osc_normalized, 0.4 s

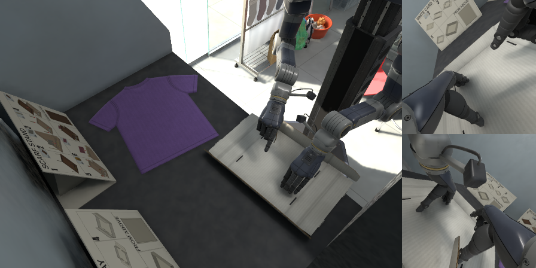R 417 21 826, 31 16 -94, 84 42 35, 70, tips 15 -11 123, 16 103 125, 6 44 75, -10 40 66, -21 39 59. L 435 162 775, 2 0 -100, -100 -5 -2, 94, tips 18 7 125, 21 -103 125, 3 -101 125, -13 -105 121, -28 -104 103. Base. Camera 970 356 1738, -34 -47 -82, -77 64 -4

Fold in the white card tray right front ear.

[-0.023, 0.030, -0.004, 0.000, 0.000, 0.000, -0.48, 0.000, 0.000, 0.000, 0.000, 0.000, 0.000, 0.000, 0.000, 0.000, 0.000, 0.000, 0.000, 0.000, 0.000, 0.000, 0.000, 0.000, 0.000, 0.000, 0.000, 0.000, -1.00, 0.000, 0.000, 0.000, 0.000, 0.000, 0.000, 0.000, 0.000, 0.000, 0.000, 0.000, 0.000, 0.000, 0.000, 0.000, 0.000, 0.000, 0.000]
